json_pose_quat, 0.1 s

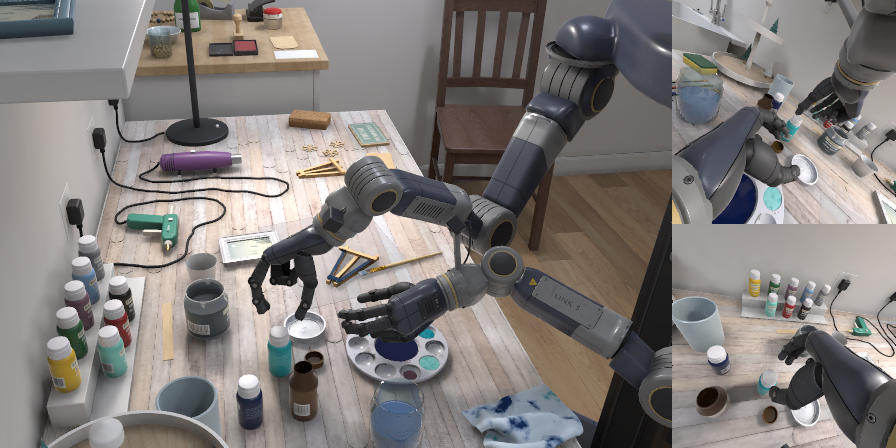R 635 38 115, 15 31 -94, 90 -44 0, 43, tips 15 18 124, 24 76 125, 7 76 125, -10 40 66, -21 39 60. L 514 20 86, 77 -49 -40, -57 -82 -9, 52, tips 15 -13 124, 24 -80 125, 6 -80 125, -10 -40 66, -22 -39 59. Camera 693 847 768, -14 -84 -53, -99 16 2
{"right": {"position": [0.635, 0.038, 0.115], "rotation": [0.092, -0.835, -0.521, -0.149], "gripper": 0.043, "thumb": [0.015, 0.018, 0.124], "index": [0.024, 0.076, 0.125], "middle": [0.007, 0.076, 0.125], "ring": [-0.010, 0.040, 0.066], "little": [-0.021, 0.039, 0.060]}, "left": {"position": [0.514, 0.020, 0.086], "rotation": [0.127, 0.792, -0.274, 0.531], "gripper": 0.052, "thumb": [0.015, -0.013, 0.124], "index": [0.024, -0.080, 0.125], "middle": [0.006, -0.080, 0.125], "ring": [-0.010, -0.040, 0.066], "little": [-0.022, -0.039, 0.059]}}

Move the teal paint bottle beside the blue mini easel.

{"right": {"gripper": 0.044, "thumb": [0.015, 0.017, 0.124], "middle": [0.006, 0.076, 0.125]}, "left": {"thumb": [0.015, -0.014, 0.124], "middle": [0.006, -0.081, 0.125], "ring": [-0.010, -0.041, 0.066], "little": [-0.021, -0.039, 0.059]}}
